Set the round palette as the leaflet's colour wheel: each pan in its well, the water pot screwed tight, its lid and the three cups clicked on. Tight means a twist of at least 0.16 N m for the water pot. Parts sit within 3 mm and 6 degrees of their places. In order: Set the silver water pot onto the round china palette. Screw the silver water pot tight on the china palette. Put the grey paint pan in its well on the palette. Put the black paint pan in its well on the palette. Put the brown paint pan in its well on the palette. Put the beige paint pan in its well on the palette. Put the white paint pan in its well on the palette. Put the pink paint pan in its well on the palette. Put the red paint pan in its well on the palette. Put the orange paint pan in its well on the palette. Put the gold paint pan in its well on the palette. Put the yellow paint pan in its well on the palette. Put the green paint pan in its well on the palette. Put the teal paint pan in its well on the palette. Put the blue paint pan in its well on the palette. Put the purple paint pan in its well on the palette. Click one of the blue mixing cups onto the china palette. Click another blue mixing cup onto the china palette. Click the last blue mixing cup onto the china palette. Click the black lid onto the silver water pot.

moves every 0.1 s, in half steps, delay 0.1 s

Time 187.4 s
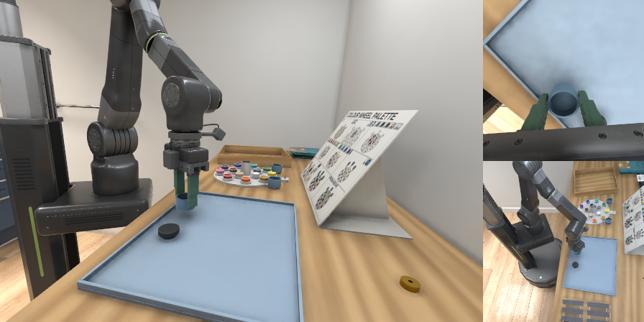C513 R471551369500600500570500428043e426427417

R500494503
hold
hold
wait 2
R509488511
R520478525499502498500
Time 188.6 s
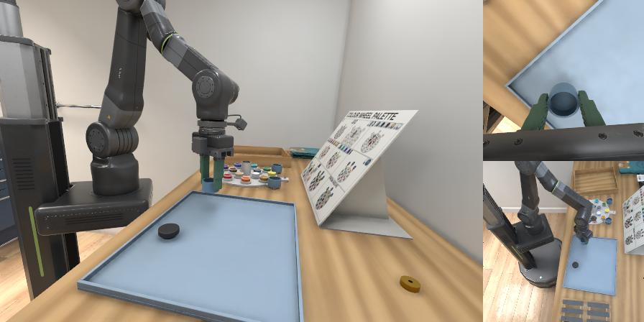C513 R487547387500600500567500426043e429427426

R576498580
R576500580502502499500
R576498580502504499500
R575500578502504499500
R575498578502504499500
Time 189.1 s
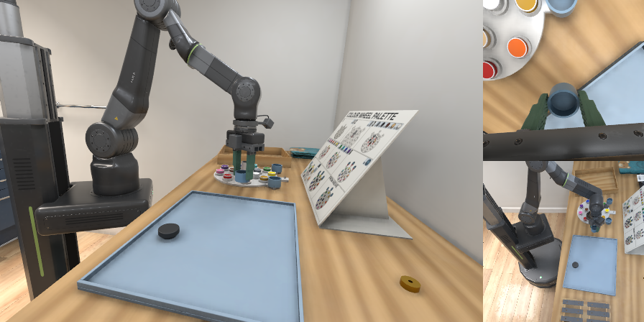C513 R508547408500600500565500424043e439430433

R576500580500504500500
R576498580500504500500
R576498577
R574498577502504499500
R575502578
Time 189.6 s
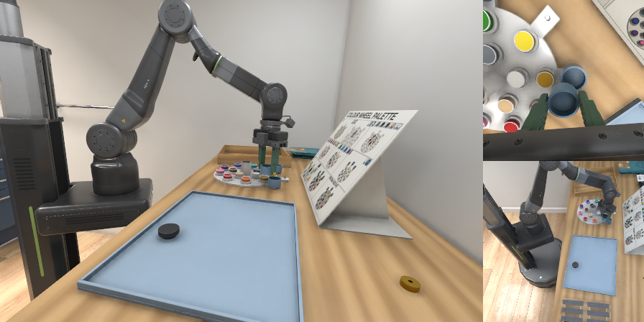C513 R528547430499600500563500422043e452437442

R574504577500504497500
R566514570
R553524557502502499500
R533530535
R514526514
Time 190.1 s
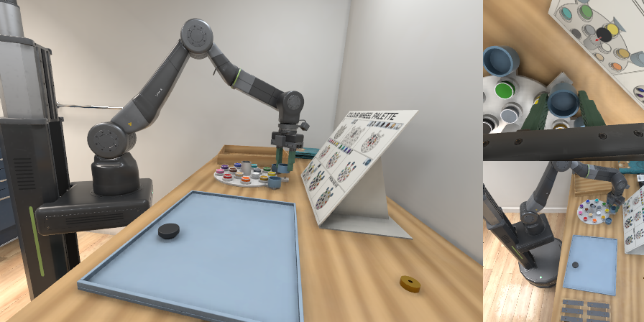C513 R544553446500600500561500421043e464447450

R502514503
R498504501
hold
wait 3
R497496500
hold
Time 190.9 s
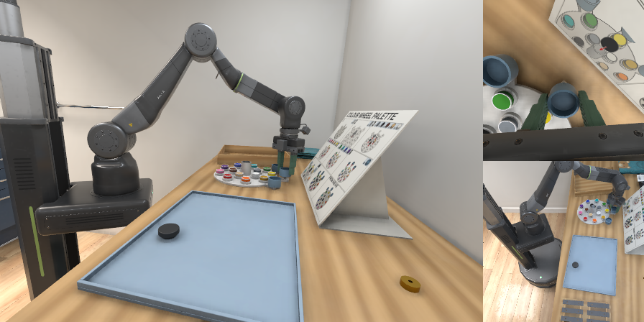C513 R544554447500600500561500421043e464447450

hold
hold
R499504498
R499510498
R497514500
R497516500
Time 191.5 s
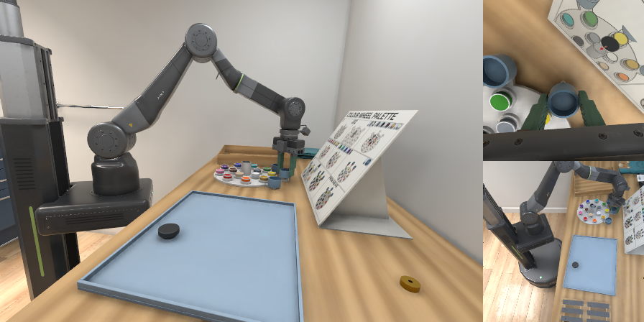C513 R544556446500600500561500421043e465448450

R497514500
R497512500
R497512500
hold
hold
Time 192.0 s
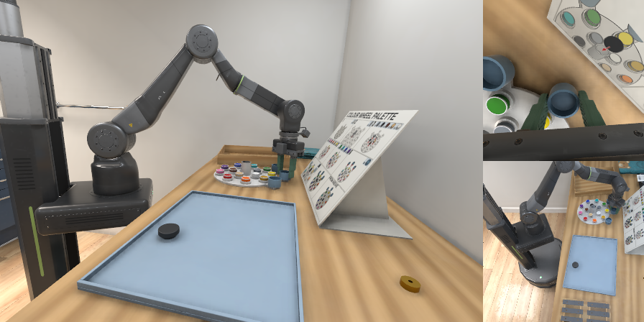C513 R544557446500600500561500421043e466449450

R497504500
R497498500
R497496500
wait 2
R497496500500500500514
R497496500500500500508
